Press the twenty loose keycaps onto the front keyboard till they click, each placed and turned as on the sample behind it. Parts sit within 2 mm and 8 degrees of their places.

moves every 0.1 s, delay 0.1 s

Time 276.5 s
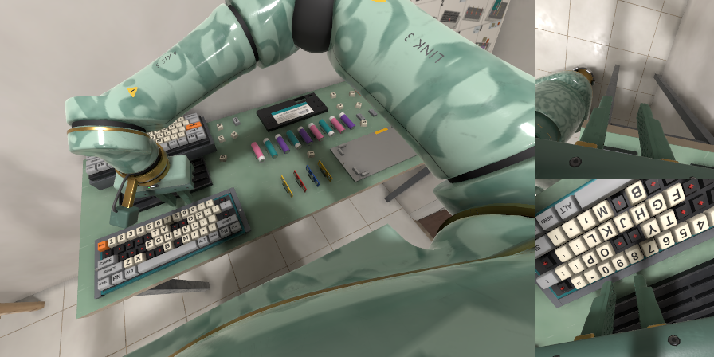C560 R454598295500600499401500487023e518521321 L374582241501600499461501592030e376550172 E476560

R529500556500524499500
R526500558500524499500
R523500559501524500500
R520500559501524500500
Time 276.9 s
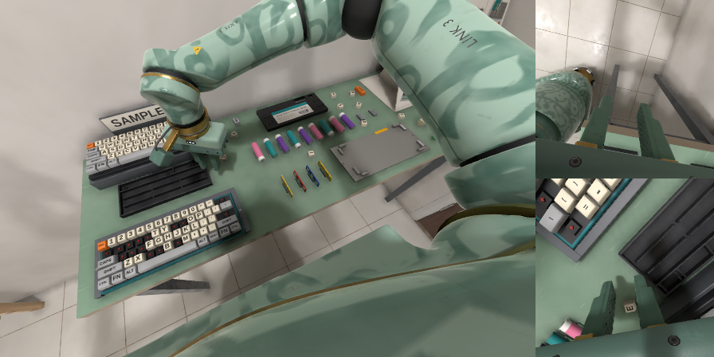C560 R468598321500600499403501526023e538521329 L374582241501600499461501592030e376550172 E476560

R518500559500524499500
R515504555500522499500
R512509547501519500500
R508514532501514500500
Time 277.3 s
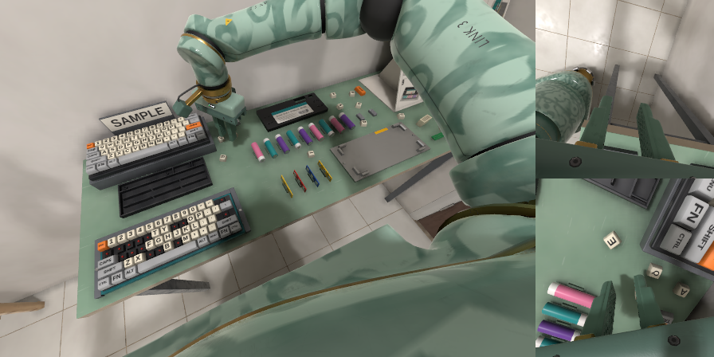C560 R475599345501600498417501556023e543524330 L374582241501600499461501592030e376550172 E476560

R504515518501508500500
R501511506501503500500
hold
hold
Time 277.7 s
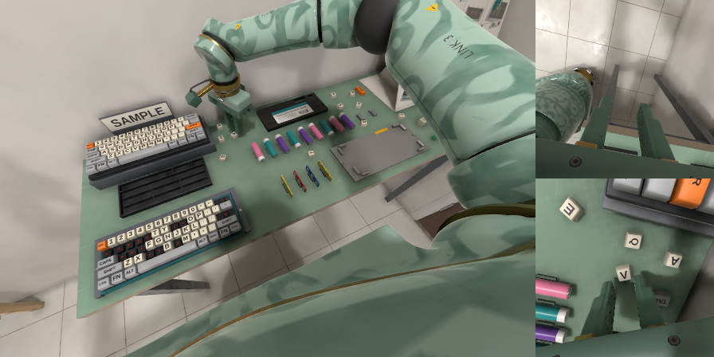C560 R477604352501600499424501565023e542528330 L374582241501600499461501592030e376550172 E476560

R500499499500500500500
R500501500
R500508500
R500514500500501500500
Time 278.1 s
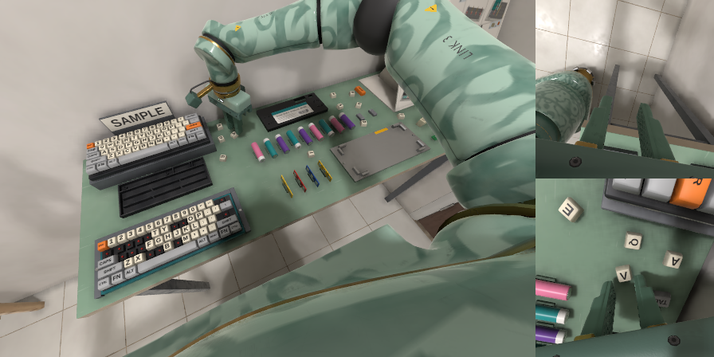C560 R477604352501600499424501565023e542528330 L374582241501600499461501592030e376550172 E476560

R500512500
R500507500
hold
hold
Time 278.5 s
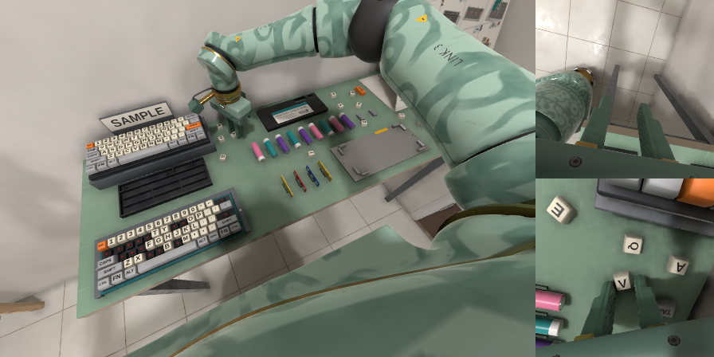C560 R476609352501600499424501566023e541531330 L374582241501600499461501592030e376550172 E476560

R500499499500500500491
hold
hold
hold
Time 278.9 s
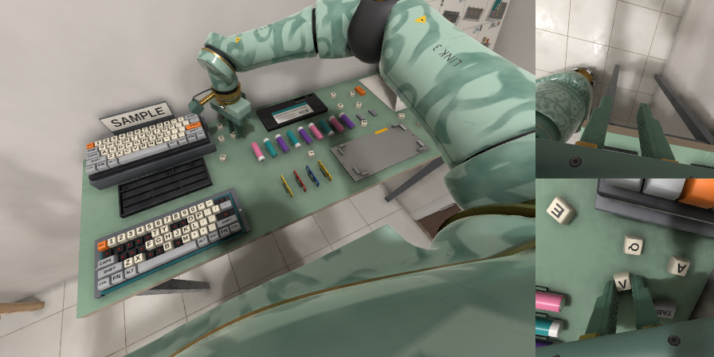C560 R476609352501600499424501566017e541531330 L373582241501600499461501592030e376550172 E476560

R500490498500500500495
R499480494500501500500
R494473482500510500500
R488474468500521500500
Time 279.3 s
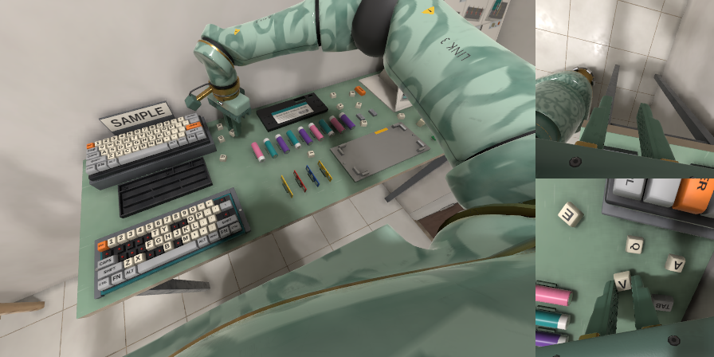C560 R476604350501600499426501567017e542528330 L373582241501600499461501592030e376550172 E476560

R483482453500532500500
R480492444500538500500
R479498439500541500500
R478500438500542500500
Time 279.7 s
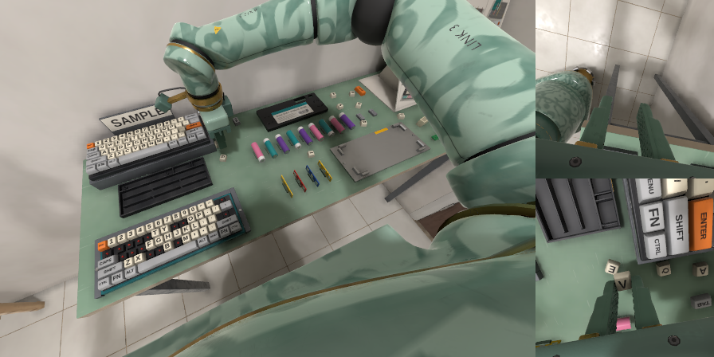C560 R467598327501600500471500596017e537524329 L373582241501600499461501592030e376550172 E476560

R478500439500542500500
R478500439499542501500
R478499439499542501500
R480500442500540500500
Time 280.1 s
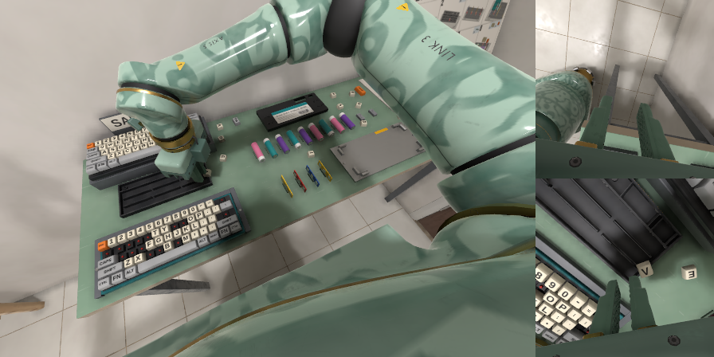C560 R458598302501600500531500595012e524527325 L373582241501600499461501592030e376550172 E476560

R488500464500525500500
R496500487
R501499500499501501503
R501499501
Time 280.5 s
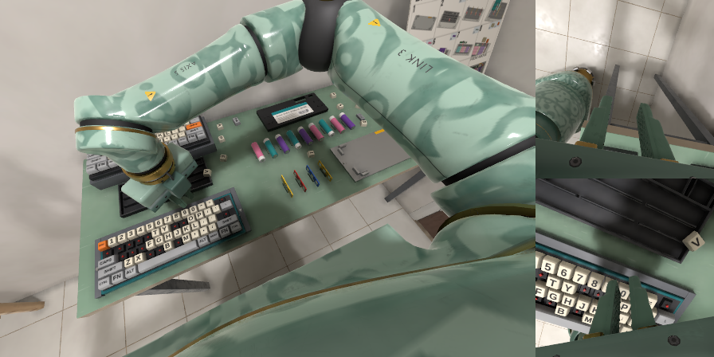C560 R454598293501600500551500586012e518529322 L373582241501600499461501592030e376550172 E476560

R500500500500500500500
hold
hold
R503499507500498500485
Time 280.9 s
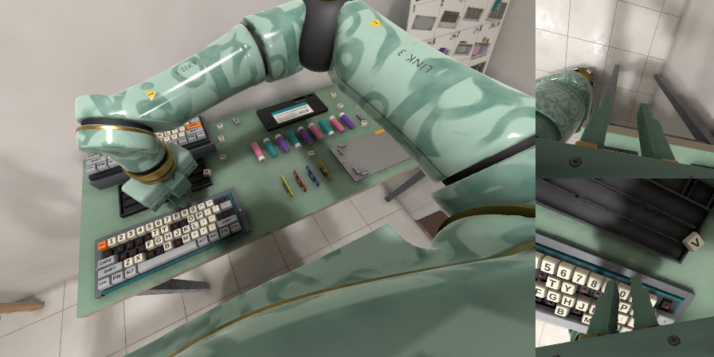C560 R454598293501600500551500586015e519529322 L374582241501600499461501592030e376550172 E476560

R506499516500497500500
R509500526500495500500
R512500534500493500500
R513499537500492500500
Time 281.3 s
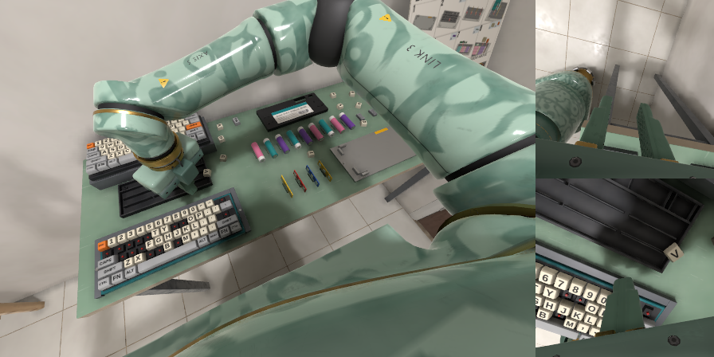C560 R458598303501600499545500590000e525528325 L374582241501600499461501592030e376550172 E476560

R513498536500493500500
R510497529500495500500
R507497520500497500500
R504498510
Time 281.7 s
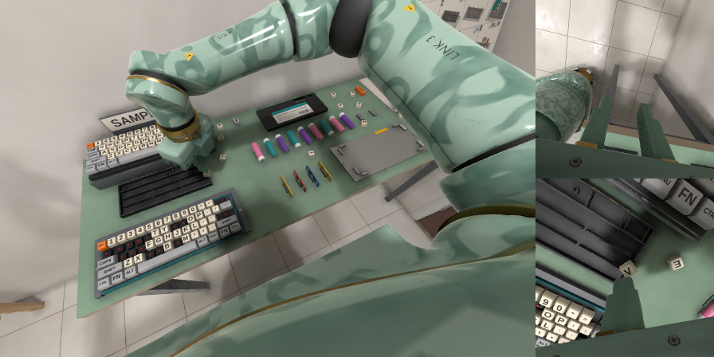C560 R462597315500600499537501593000e531526328 L373582241501600499461501592030e376550172 E476560

hold
hold
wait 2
R499517496501499500500
R498532494
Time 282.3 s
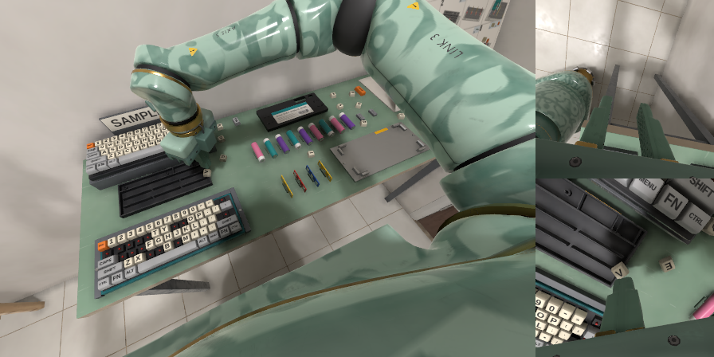C560 R463597316500600499537501593000e532526328 L374582241501600499461501592030e376550172 E476560

R499528495
R500513498
hold
R502513499499500499500
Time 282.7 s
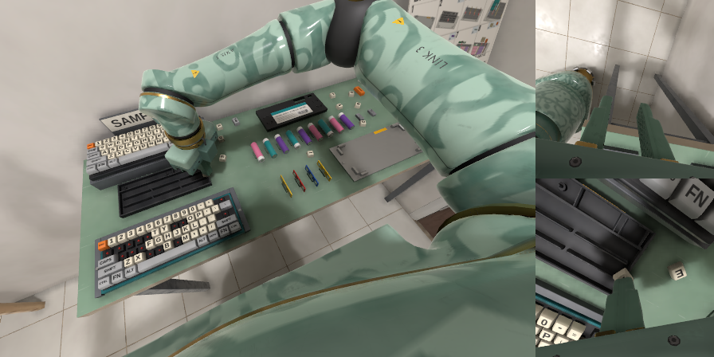C560 R461604315500600501537499593000e530531328 L373582241501600499461501592030e375550173 E476560

R505513500
R508513502
R511513503
R513514504
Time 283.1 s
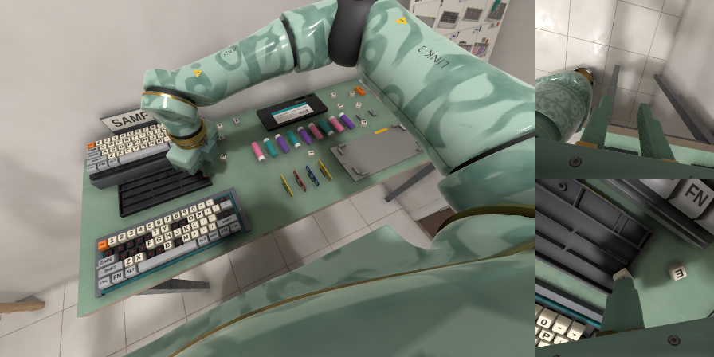C560 R462604315499600501537500593000e531530329 L374582241501600499461501592030e376550173 E476560

R511514504
R509510503
R507492501
R504475500
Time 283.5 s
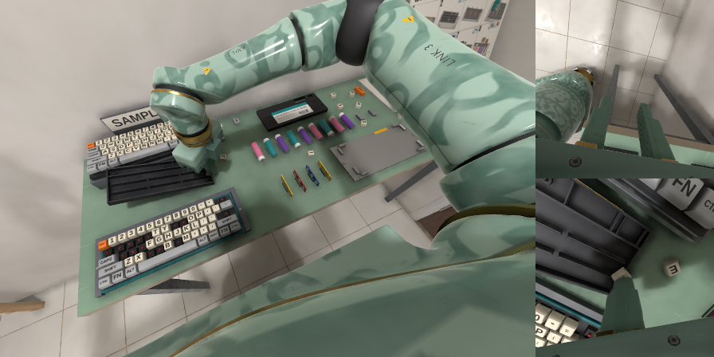C560 R465603316499600500537501593000e535530329 L373582241501600499461501592030e376550173 E476560

R500473500
R500486498
hold
hold
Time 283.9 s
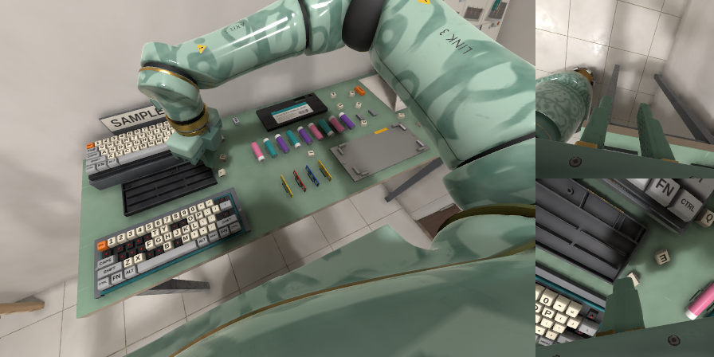C560 R465596316500600500537500593000e535525329 L373582241501600499461501592030e376550173 E476560

hold
hold
R501496500
R501492500500500500540
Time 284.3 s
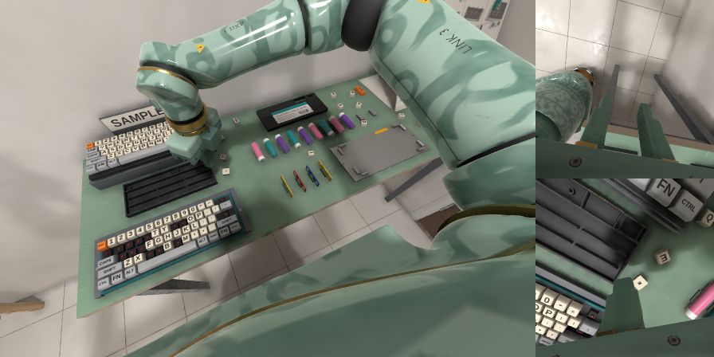C560 R465596315501600500537500593000e534525329 L374582241501600499461501592030e376550172 E476560

R500489500500500500540
R500490500500500500540
R500494500500500500540
R501498500500500500537
